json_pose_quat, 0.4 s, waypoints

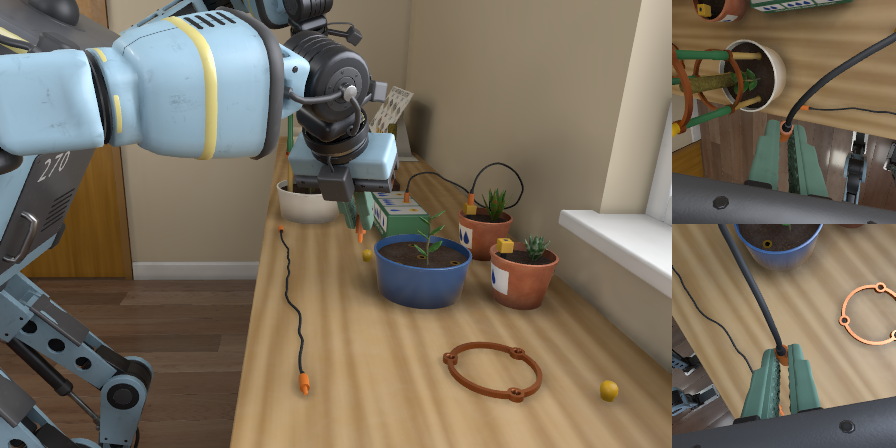R 583 -279 218, 26 48 -84, 92 -39 6, 9. L 527 196 316, 6 44 -90, -16 -88 -44, 9. Base. Camera 515 -902 418, 6 95 -32, 100 -5 3
{"right": {"position": [0.583, -0.279, 0.218], "rotation": [0.134, -0.796, -0.534, -0.252], "gripper": 0.009}, "left": {"position": [0.527, 0.196, 0.316], "rotation": [0.228, -0.970, 0.086, -0.013], "gripper": 0.009}, "base": [0.000, 0.000, 0.000]}

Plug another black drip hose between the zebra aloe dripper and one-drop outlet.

{"right": {"gripper": 0.000}, "left": {"gripper": 0.000}, "base": [0.053, 0.005, 0.012]}
